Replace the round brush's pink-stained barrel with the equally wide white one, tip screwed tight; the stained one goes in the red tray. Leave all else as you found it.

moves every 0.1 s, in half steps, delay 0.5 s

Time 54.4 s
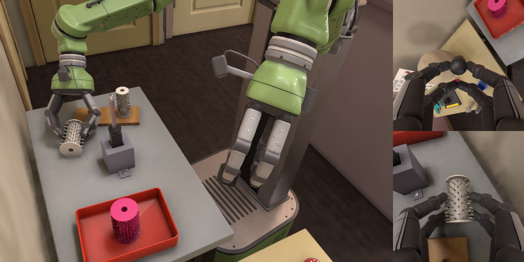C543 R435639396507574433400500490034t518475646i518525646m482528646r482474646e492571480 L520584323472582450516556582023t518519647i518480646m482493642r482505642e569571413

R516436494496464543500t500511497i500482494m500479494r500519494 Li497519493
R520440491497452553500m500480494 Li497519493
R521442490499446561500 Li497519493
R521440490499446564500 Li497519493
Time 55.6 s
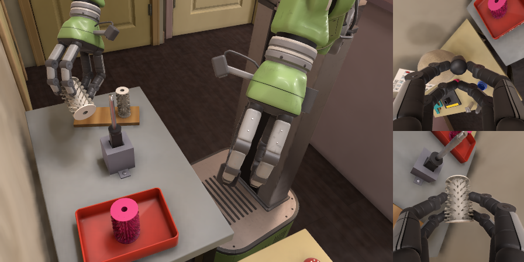C543 R443605392491573433461435434033t519475646i518524646m482527646r482473646e504570486 L520584323472582450516556582023t518519647i518480646m482493642r482505642e569571413

R528446490514448564500 Li496519493
R532454487517448563500 Li496519493
R537460483517450563500 Li496519493
R543470480516456556500 Li496519493
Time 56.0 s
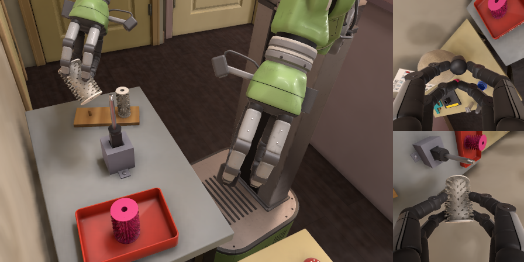C543 R448591390483572433529438427033t519475646i518524646m482527646r482473646e507570487 L520584323472582450516556582023t518519647i518480646m482493642r482505642e569571413

R547484478514464545500 Li496519493
R543496480509476530500 Li496519493
R536506485505486515500 Li496519493
R524510492501494506500 Li496519493
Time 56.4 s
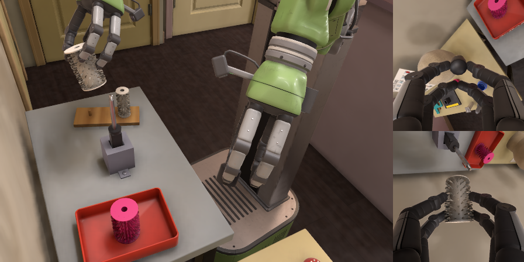C543 R453582387476571433572466439033t519475646i518524646m482527646r482473646e508570487 L520584323472582450516556582023t518519647i518480646m482493642r482505642e569571413

R512510496 Li496519493
R504506500 Li496519493
Lt501486495i496519493
Li496519493
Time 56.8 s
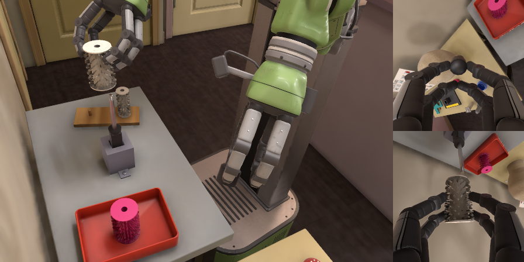C543 R463580382471569433590496457033t519475646i518524646m482527646r482473646e510571487 L520584322472582450516556582023t518519647i518480646m482493642r482505642e569571413

Li496519493
Li496519493
R502502504 Li496519493
R502504504501500503500 Li496519493
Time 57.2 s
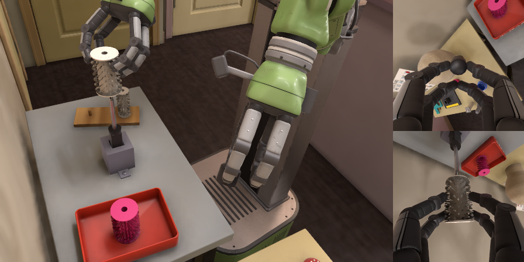C543 R464581382471569433590496457033t519475646i518524646m482527646r482473646e510571487 L520584322472582450516556582023t518519647i518480646m482493642r482505642e569571413

R502508504502500504500 Li496519493
R505508503 Li496519493
R503510502502500501500 Li496519493
R502508504 Lt499486495i496519493
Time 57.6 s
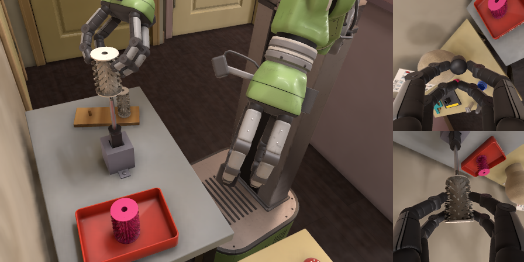C543 R464581382471569433590496457033t519475646i518524646m482527646r482473646e510571487 L520584322472582450516556582023t519519647i518480646m482493642r482505642e569571413

R501508503 Li497519493
R501508503 Li497519493
R501510503 Li497519493
R501510503 Li497519493
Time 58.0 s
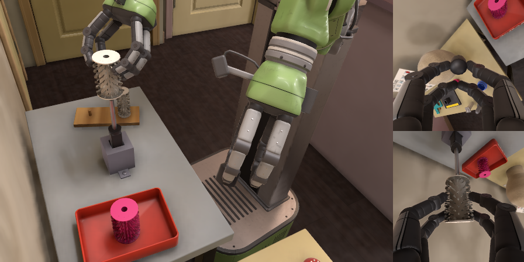C543 R465583382470569434590498457033t519475646i518524646m482527646r482473646e511571488 L520584322472582450516556582023t519519647i518480646m482493642r482505642e569571413

R501510503 Li497519493
R502508501 Li497519493
R503506502 Li497519493
Li497519493
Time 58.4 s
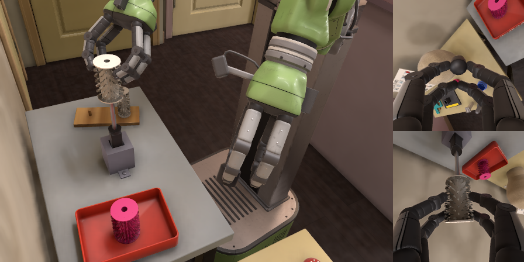C543 R465585382470569434590499457033t519475646i518524646m482527646r482473646e511572489 L520584322472582450516556582023t519519647i518480646m482493642r482505642e569571413

Li497519493
R501498503 Li497519493
Li497519493
R501502503 Li497519493
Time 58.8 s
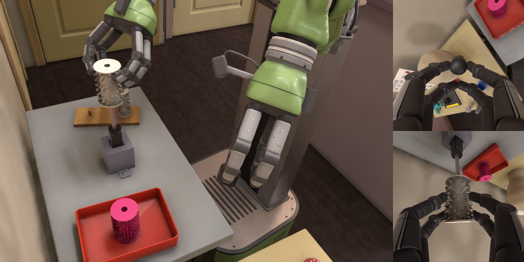C543 R465588382470569434590499457033t519475646i518524646m482527646r482473646e511572489 L520584322472582450516556582023t519519647i518480646m482493642r482505642e569571413

R501510503i501483494m501480493r501519494 Li497519493
R501526503 Li497519493
R501542503 Li497519493
R502552504i501483495m501481494r501520494 Li497519493
R503554502i501483495m501481494r501520494 Li497519493
R503550502i501483495m501481494r501520494 Li497519493
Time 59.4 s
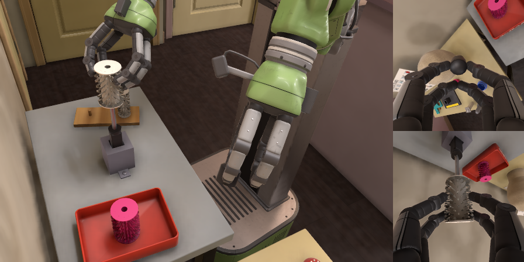C543 R465589382470569434590499457033t519475646i518524646m482527646r482473646e511572490 L520584322472582450516556582023t519519647i518480646m482493642r482505642e569571413

R501540503t499512496i501483494m501481494r501520494 Li496519493
R501526503i501483494m501481494r501520494 Li496519493
R501516503i501483494m501481494r501519494 Li496519493
R502506501t500506499i501491498m501490498r501510498 Li496519493
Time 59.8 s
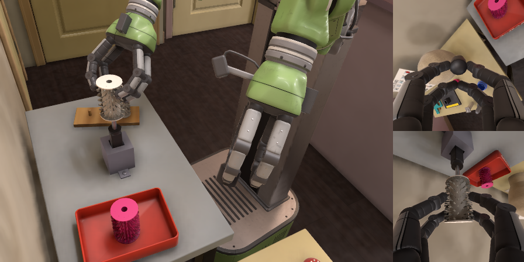C543 R465598382470569434590499457033t519475646i518524646m482527646r482473646e512573492 L520584322472582450516556582023t519519647i518480646m482493642r482505642e569571413

Rt501500500i500500501m500499500r500501500 Li496519493
Rt500499500i500501500m500501500r500499500 Li496519493
Rt500499500i500501500m500501500r500499500 Li496519493
Rt500498500i500502500m500501500r500499500 Li496519493
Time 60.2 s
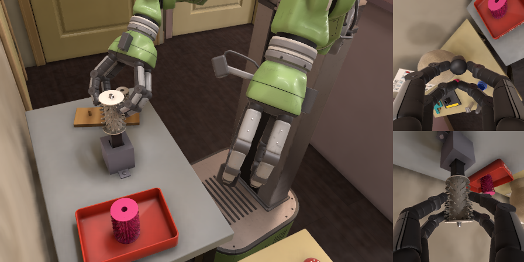C543 R465606382470569434590499457033t518475646i518524646m482527646r482473646e513575493 L520584322472582450516556582023t519519647i518480646m482493642r482505642e569571413

Rt500497500i500503500m500502500r500498500 Li496519493
Rt500491500i500510500m500508500r500492500 Li496519493
Rm500508500 Li496518493
Rm500505500r500495500 Li496518493
Rm500501500 Li496519493
Ri500501500 Li496519493
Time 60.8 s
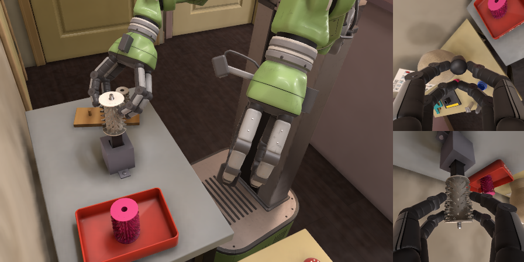C543 R465606382470569434590499457038t518473646i518526646m482530646r482471647e513575493 L520584323472582450516556582023t519519647i518480646m482493642r482505642e569571413

Li496519493
Li496519493
Li496519493
Li496518493
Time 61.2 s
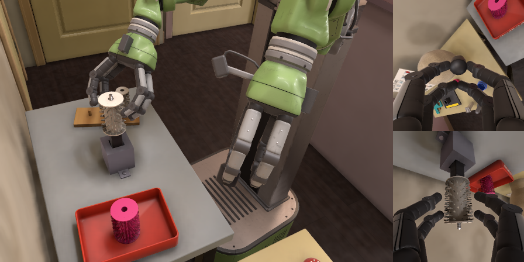C543 R465606382470569434590499457056t518464646i518536646m482536646r482464647e513575493 L520584322472582450516556582023t519519647i518480646m482493642r482505642e569571413

R502494504 L498498506i496518493
R503490507 L491498513503498499500i496518493
R507480514 L478498526507498497500i496519493
R512468522 L464498541512498493500i496519493
R522464528 L449500557517496492500i496519493
R534466536503500499500 L436500573520494491500i496518493
R552474541504500498500 L429498581523494491500i496518493
R569484544507500497500 L426498581523496491500i496518493
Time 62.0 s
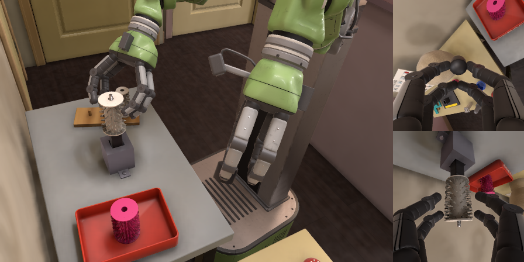C543 R465605383470569434590499457056t518464646i518536646m482536646r482464647e513575494 L519584324473583451515554583023t519519647i518480646m482493642r482505642e569570413

R573494542507500497500 L426500581523496491500i496519493
R571500538507500497500 L426500581525494490500i496519493
R557502530 L426500581525494490500i496519493
R539502520504498498500 L426500581525494490500i496518493
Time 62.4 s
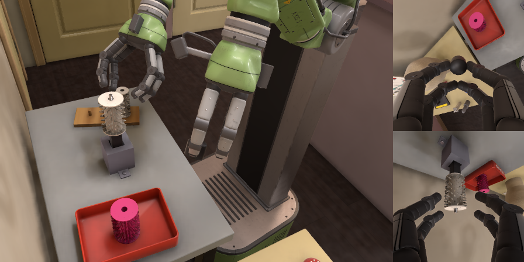C543 R471598389470570435590499457056t518464646i518536646m482536646r482464647e515573499 L507584337480590460515543589023t519519647i518480646m482493642r482505642e567568410

R521502511 L426500581523494491500i496518493
R508500505 L428500579523496491500i496518493
R503500502 L435504572522496492500i496519493
L447512561519496493500i496519493
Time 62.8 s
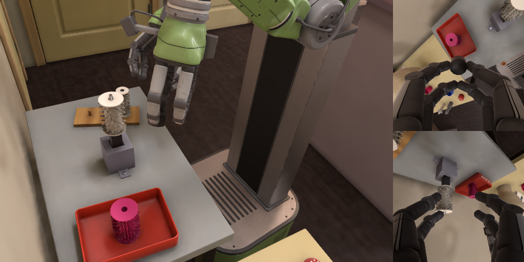C543 R486597398471573438590499457056t518464646i518536646m482536646r482464647e516571510 L490585357490597478514524596023t519519647i518480646m482493642r482505642e555562404

L463518543514498497500i496519493
L479524525510498499500i496518493
L492522512i496518493
L500518504i496518493
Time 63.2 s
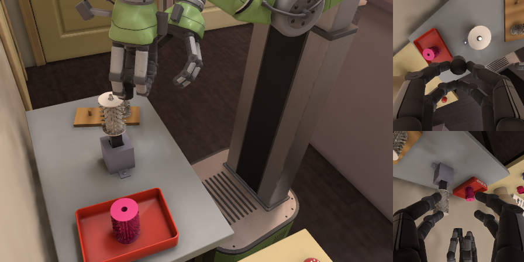C543 R489597400472574439591499458056t518464646i518536646m482536646r482464647e515570512 L476585372497600491512509599023t519519647i518480646m482493642r482505642e545556403

L502510501i496519493
Li496519493
Li496519493
Li496518493
